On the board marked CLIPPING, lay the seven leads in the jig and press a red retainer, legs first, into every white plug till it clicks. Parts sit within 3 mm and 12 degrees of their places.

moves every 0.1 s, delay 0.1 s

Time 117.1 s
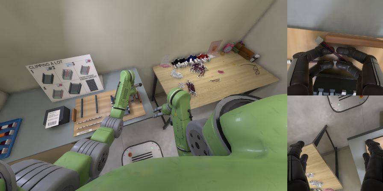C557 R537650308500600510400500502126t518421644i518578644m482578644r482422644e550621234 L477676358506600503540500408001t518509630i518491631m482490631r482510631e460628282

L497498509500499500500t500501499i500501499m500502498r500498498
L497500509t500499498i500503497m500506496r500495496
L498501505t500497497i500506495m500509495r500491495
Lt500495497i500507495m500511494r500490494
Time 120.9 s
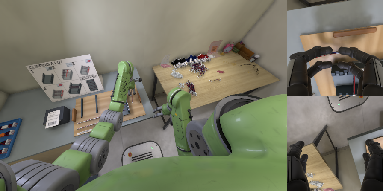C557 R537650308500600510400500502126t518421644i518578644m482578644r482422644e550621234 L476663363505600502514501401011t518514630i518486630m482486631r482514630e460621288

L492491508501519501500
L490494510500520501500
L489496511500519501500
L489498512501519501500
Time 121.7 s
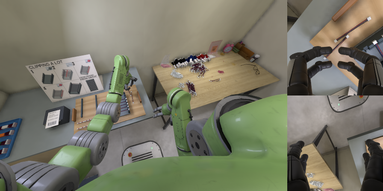C557 R537650308500600510400500502126t518421644i518578644m482578644r482422644e550621234 L467661372503600501457502410011t518514630i518486630m482486630r482514630e457613296

L495510504501519501500
L497510502500519501500
L499510501500519501500
L500509500501519501500
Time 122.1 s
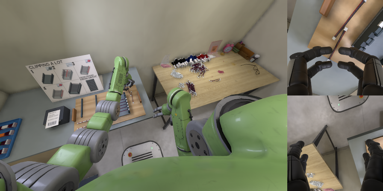C557 R537650308500600510400500502126t518421644i518578644m482578644r482422644e550621234 L466665374501600500433501426011t518514630i518486630m482486630r482514630e457612298

L500508499501519501500
L500506498500519501500
L500505499500518500500
L499504499500514500500
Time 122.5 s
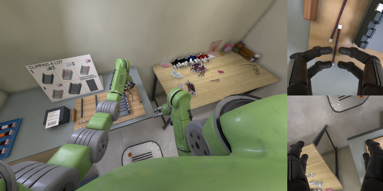C557 R537650308500600510400500502126t518421644i518578644m482578644r482422644e550621234 L466669374500600500414500448011t518514630i518486630m482486630r482514630e457612298

L499503499500509500500
hold
L500499499500501500500
hold
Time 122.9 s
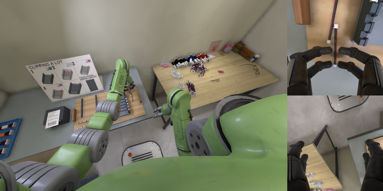C557 R537650308500600510400500502126t518421644i518578644m482578644r482422644e550621234 L466670374500600500409500459011t518514630i518486630m482486630r482514630e457612298

hold
hold
hold
hold
L499499498
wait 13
L499506499
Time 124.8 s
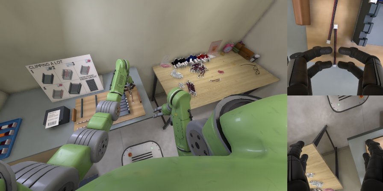C557 R537650308500600510400500502126t518421644i518578644m482578644r482422644e550621234 L465670374500600500409500459011t518514630i518486630m482486630r482514630e457612297

L499512500
L500515500
L500513499
L500508499
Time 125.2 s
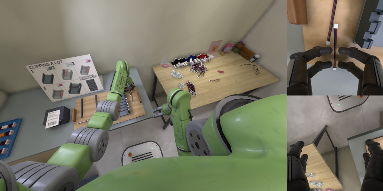C557 R537650308500600510400500502126t518421644i518578644m482578644r482422644e550621234 L465675375500600500409500459011t518514630i518486630m482486630r482514630e457613298

hold
Li500499502
hold
Li500498503
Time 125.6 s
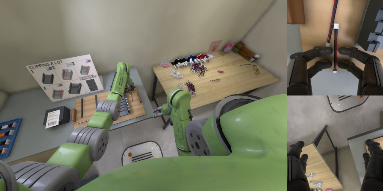C557 R537650308500600510400500502126t518421644i518578644m482578644r482422644e550621234 L465676375500600500409500459010t518514630i518488629m482486630r482514630e457613298

hold
Lt500495500i500502502m500504500r500496500
Li500503501m500505500
Lt500495500i500504501m500505500r500496500
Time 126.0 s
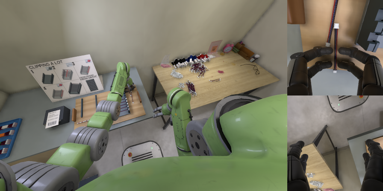C557 R537650308500600510400500502126t518421644i518578644m482578644r482422644e550621234 L465676375501600500409501459008t518513630i518488629m482487631r482513630e457613298

Lt500496500i500504501m500505500r500496500
L499501498t500497500m500505500r500496500
L500497498t500496500i500504501m500505500r500496501
L500495498t500500499i500501499m500502498r500499499
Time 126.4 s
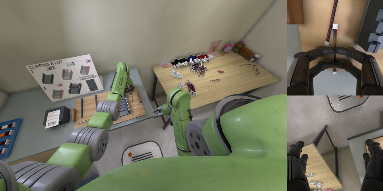C557 R537650308500600510400500502126t518421644i518578644m482578644r482422644e550621234 L465677375500600500409500459000t518507631i518493630m482492631r482508630e457613298

L500492499t500499498i500504497m500505496r500496497
L500490499500499501500
L500489499500496500500
L499488499500492500500
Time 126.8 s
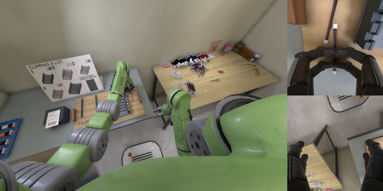C557 R537650308500600510400500502126t518421644i518578644m482578644r482422644e550621234 L466674374500600500409500458000t518507630i518494629m482492631r482508630e457613298

L499486499500487500500
L499484498500484500500
L498483497500483500500
L496482495500482500500
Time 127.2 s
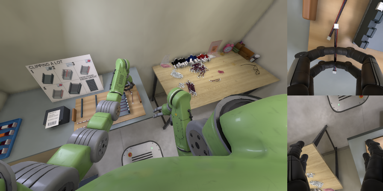C557 R537650308500600510400500502126t518421644i518578644m482578644r482422644e550621234 L465668374500600500418500443000t518507630i518494629m482492631r482508630e457612298

L493484491500482500500
L489488488500482500500
L487493486500482500500
L486497484499482500500
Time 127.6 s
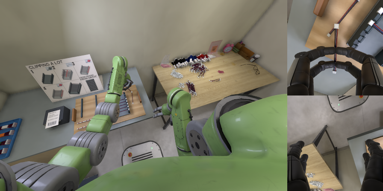C557 R537650308500600510400500502126t518421644i518578644m482578644r482422644e550621234 L462662371500600501436501423000t518507630i518494629m482492631r482508630e456614295

L485499483499482500500
L485499484500482500500
L486500484500482500500
L486500484499482500500
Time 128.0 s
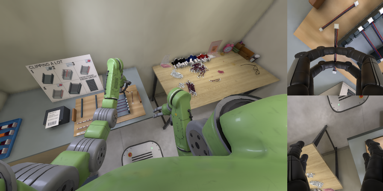C557 R537650308500600510400500502126t518421644i518578644m482578644r482422644e550621234 L456661364500600501460501408000t518507630i518494629m482492631r482508630e453618289

L487500484499482500500
L487500486499482500500
L488500487499482500500
L490501488500482500500
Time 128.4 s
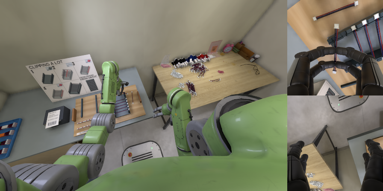C557 R537650308500600510400500502126t518421644i518578644m482578644r482422644e550621234 L451661358500600501486501401000t518507630i518494629m482492631r482508630e450622284

L491501490500482501500
L492503491499482501500
L494504493500482500500
L497505495500484500500
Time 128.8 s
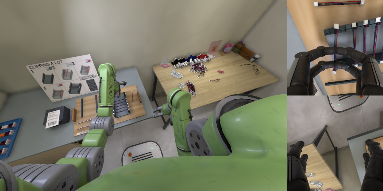C557 R537650308500600510400500502126t518421644i518578644m482578644r482422644e550621234 L447662354500600500514500401000t518507630i518494629m482492631r482508630e449625281

L498504497500489500500
L499502498500493500500
hold
L500500499
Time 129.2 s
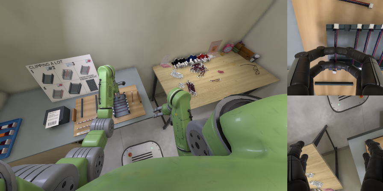C557 R537650308500600510400500502126t518421644i518578644m482578644r482422644e550621234 L446664353500600500532500405000t518507630i518494629m482492631r482508630e448627280

hold
hold
hold
hold
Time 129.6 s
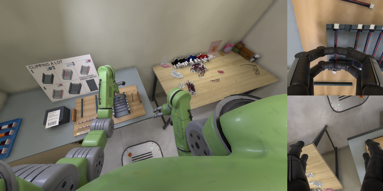C557 R537650308500600510400500502126t518421644i518578644m482578644r482422644e550621234 L446664353500600500532500405000t518507630i518494629m482492631r482508630e448627280

hold
hold
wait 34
L500495499
L500492499
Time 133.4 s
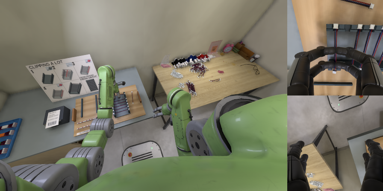C557 R537650308500600510400500502126t518421644i518578644m482578644r482422644e550621234 L446664353500600500532500405000t518507630i518494629m482492631r482508630e448627280

L500492498r500496498
L500496496
L501501491
L503506487
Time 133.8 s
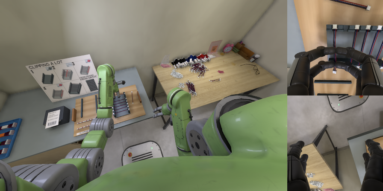C557 R537651308500600510400500502126t518421644i518578644m482578644r482422644e550621234 L446662352500600500532500405000t518507630i518494629m482492631r482508630e448626279

L504506486
L503504489
L502501494
hold
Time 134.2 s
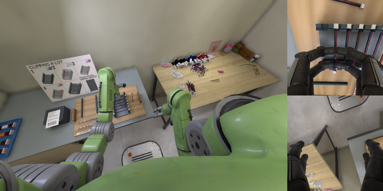C557 R537650308500600510400500502126t518421644i518578644m482578644r482422644e550621234 L448664347500600500532500405000t518507630i518494629m482492631r482508630e449628275

hold
hold
hold
hold
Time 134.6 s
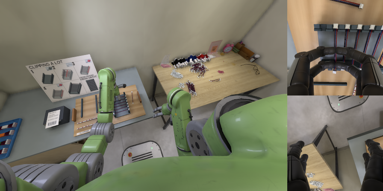C557 R537650308500600510400500502126t518421644i518578644m482578644r482422644e550621234 L448664347500600500532500405000t518507630i518494629m482492631r482508630e449628275

hold
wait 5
L500501499
L499503499
L499504499
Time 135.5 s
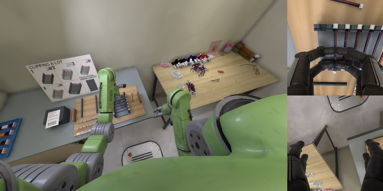C557 R537650308500600510400500502126t518421644i518578644m482578644r482422644e550621234 L448664347500600500532500405000t518507630i518494629m482492631r482508630e449629275

L500504499
L500504499e500500498
L500504499e500499498
Le500499498
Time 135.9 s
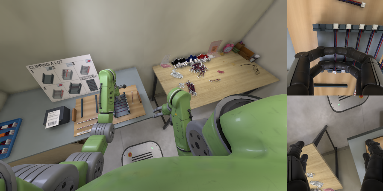C557 R537651308500600510400500502126t518421644i518578644m482578644r482422644e550621234 L448666347500600500532500405000t518507630i518494629m482492631r482508630e449630274

hold
hold
hold
hold
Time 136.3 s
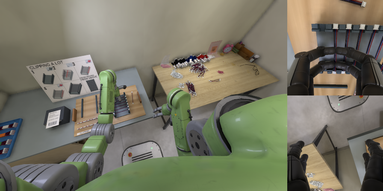C557 R537651309500600510400500502126t518421644i518578644m482578644r482422644e550622234 L448668347500600500532500405000t518507630i518494629m482492631r482508630e449630274

hold
hold
hold
hold
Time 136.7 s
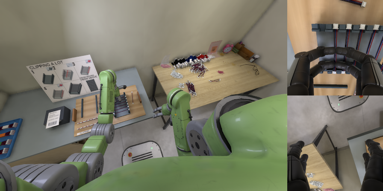C557 R537651308500600510400500502126t518421644i518578644m482578644r482422644e550622234 L448668347500600500532500405000t518507630i518494629m482492631r482508630e449630274

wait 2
Lt500499499i500502499m500504497r500497498
L500500499t500503500i500498500m500500498r500501499
Lt500506501i500494501m500495500r500504501
L500500499t500506501i500493501m500494500r500505501
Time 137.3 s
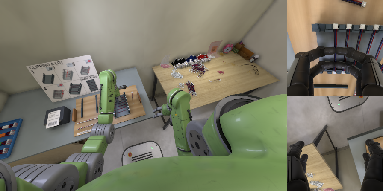C557 R537651308500600510400500502126t518421644i518578644m482578644r482422644e550622234 L448668347500600500532500405000t518508630i518494629m482492630r482508630e449630274

Lr500505501
hold
Lr500501500
hold
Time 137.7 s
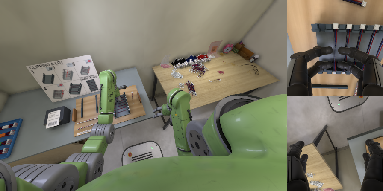C557 R537651308500600510400500502126t518421644i518578644m482578644r482422644e550622234 L448668347500600500532500405010t518513631i518487630m482487630r482513631e449630274

L500498499
L500495499
L500493499
L500492499
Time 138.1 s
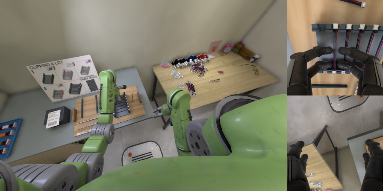C557 R537651308500600510400500502126t518421644i518578644m482578644r482422644e550622234 L448667347500600500532500405011t518514631i518487630m482486630r482514631e449630274

L500493499
L500495499
L500497499
hold
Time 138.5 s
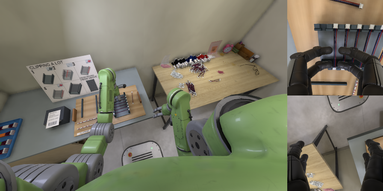C557 R537651308500600510400500502126t518421644i518578644m482578644r482422644e550622234 L448664347500600500532500405011t518514631i518487630m482486630r482514631e449628274

hold
hold
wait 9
L505495498501502500500
L513491497501503499500
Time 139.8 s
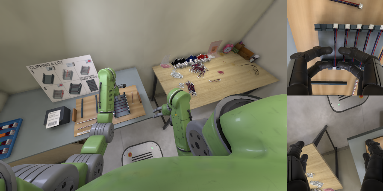C557 R537651308500600510400500502126t518421644i518578644m482578644r482422644e550622234 L448664347500600500532500405011t518514631i518487630m482486630r482514631e449628274

L526492496500504499500
L538496495500505498500
L546500494500506498500
L550504494500506498500
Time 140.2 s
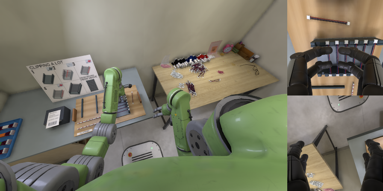C557 R537651308500600510400500502126t518421644i518578644m482578644r482422644e550622234 L461661346502600501525501403011t518514631i518487630m482486630r482514631e453627274

L545513495500506497500
L536520495501505497500
L524520496501504498500
L514515497501503498500
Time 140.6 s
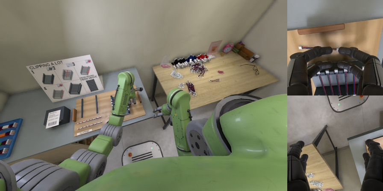C557 R537651308500600510400500502126t518421644i518578644m482578644r482422644e550622234 L479668344504600501517500401011t518514631i518487630m482486630r482514631e459631273

L506508498
Le499487496
hold
Le499485497
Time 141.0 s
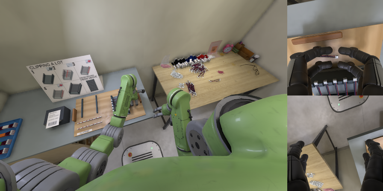C557 R537651308500600510400500502126t518421644i518578644m482578644r482422644e550622234 L482671344506600501515501401011t518514631i518487630m482486630r482514631e460633272

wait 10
L500500499
L501505497500502500500
L501509495500503500500
L501512496500502500500
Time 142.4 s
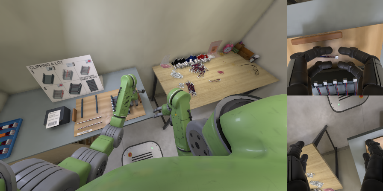C557 R537651308500600510400500502126t518421644i518578644m482578644r482422644e550622234 L482672343506600501514500401011t518514631i518487630m482486630r482514631e460634272

L501511497
L500506498
hold
hold
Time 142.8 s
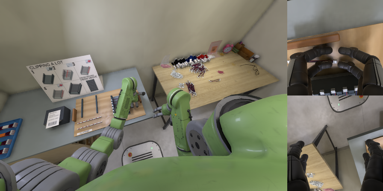C557 R537651309500600510400500502126t518421644i518578644m482578644r482422644e550622234 L482676342506600501512500401011t518514631i518487630m482486630r482514631e460635270

hold
L500500499
Lt500497500i500503500m500503500r500497500
Lt500495500i500505500m500505500r500495500
Lt500495500r500495500
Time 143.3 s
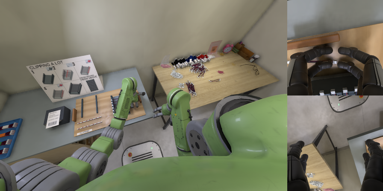C557 R537651309500600510400500502126t518421644i518578644m482578644r482422644e550622234 L482677342506600501512500401008t518512631i518488630m482488630r482512631e460635270

Lt500496500i500505500m500505500r500495500
L499499499t500496500i500505500m500502500r500498500
L498498503t500496500m500500499r500500499
L496497508t500500499i500501499m500503498r500497498
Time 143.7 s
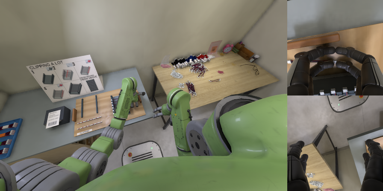C557 R537651309500600510400500502126t518421644i518578644m482578644r482422644e550622234 L482676343506600501512500401000t518507631i518493631m482490631r482510632e460635270

L494497516500499500500t500500498i500502497m500504497r500495497
L492498522m500504498
L491499524500499500500t500499499i500503498m500506498r500494498
L491499524i500502499m500504498r500496498
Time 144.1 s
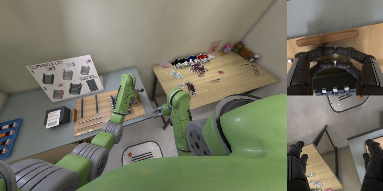C557 R537651309500600510400500502126t518421644i518578644m482578644r482422644e550622234 L479676350506600501513500401000t518507630i518494629m482490631r482510631e460632276

L493499519501499500500
L496501512
L498501505501499500500
hold
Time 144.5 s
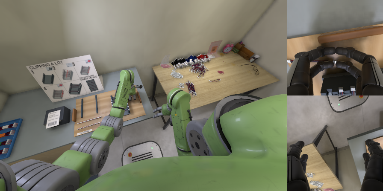C557 R537651308500600510400500502126t518421644i518578644m482578644r482422644e550622234 L477676358506600500515500401000t518507630i518494629m482490631r482510631e459628283

hold
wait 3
Lt500501500i500499500m500503498r500497498
Lt500504501i500496501m500499499r500501499
Lt500506501i500493501m500497499r500504499
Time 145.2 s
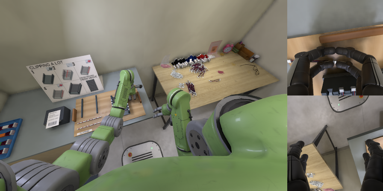C557 R537651308500600510400500502126t518421644i518578644m482578644r482422644e550622234 L477676358506600501515500401000t518507630i518494630m482490631r482510631e459628283

L499494499m500496500
L499489499
L500487499
L500489499
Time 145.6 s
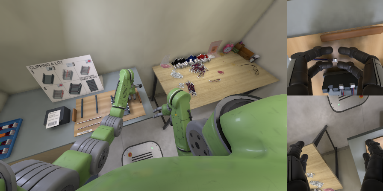C557 R537651308500600510400500502126t518421644i518578644m482578644r482422644e550622234 L477674358506600501515500401010t518513631i518487630m482487630r482513630e459628283

L500493499
hold
hold
L500499499
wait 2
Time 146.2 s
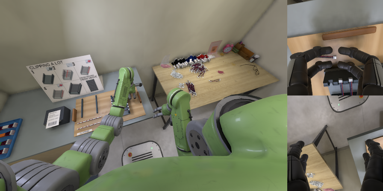C557 R537651308500600510400500502126t518421644i518578644m482578644r482422644e550622234 L477671358506600501515500401010t518513631i518487631m482486631r482513630e460627284

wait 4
L499498499
L499496499
L499495499
L500494499
L500493499500503500500
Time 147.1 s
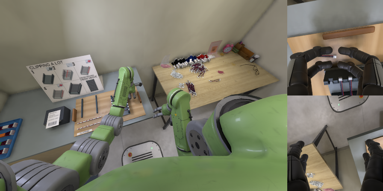C557 R537651308500600510400500502126t518421644i518578644m482578644r482422644e550622234 L477670358506600501515500401010t518513631i518487631m482486631r482513630e459627284

L500492499500507500500
L500491499501511500500
L499490500501515501500
L499489501501517501500
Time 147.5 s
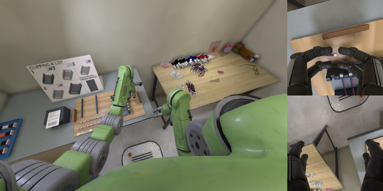C557 R537651308500600510400500502126t518421644i518578644m482578644r482422644e550622234 L477667358506600501506501400010t518513631i518487631m482486631r482513630e460626284

L498489502501518501500
L497490505500518501500
L496490508500518501500
L495492510501517501500
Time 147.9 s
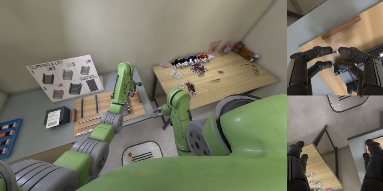C557 R537651308500600510400500502126t518421644i518578644m482578644r482422644e550622234 L476663360504600501479502402010t518513631i518487631m482486631r482513630e460623287

L494494512501517501500
L494496513501518501500
L494498513501518500500
L494501513501518500500
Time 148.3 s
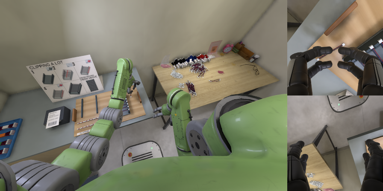C557 R537651308500600510400500502126t518421644i518578644m482578644r482422644e550622234 L474660365503600500454502411010t518513631i518487631m482486631r482513630e460618291

L494503513501518501500
L494505511501517501500
L495508508501517501500
L497509505501518501500
